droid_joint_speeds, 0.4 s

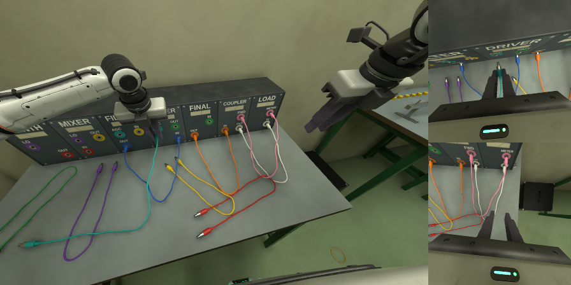R joints 106 75 -81 118 -86 98 -136, 428 -344 216, 29 0 -96, 0 -100 0, 30. L joints 90 32 -84 91 75 -89 65, 568 148 112, 29 3 -96, 10 -99 0, 13. Torso joints 361. Base. Head -8 45. Camera 150 -11 473, 70 -9 -71, -13 -99 0

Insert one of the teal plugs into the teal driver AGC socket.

[0.00, 0.00, 0.00, 0.00, 0.00, 0.00, 0.00, 0.77, 0.00, -0.06, 0.01, -0.19, -0.01, 0.03, -0.13, 1.00, 0.000, 0.000, 0.000, 0.000, 0.00, 0.00]
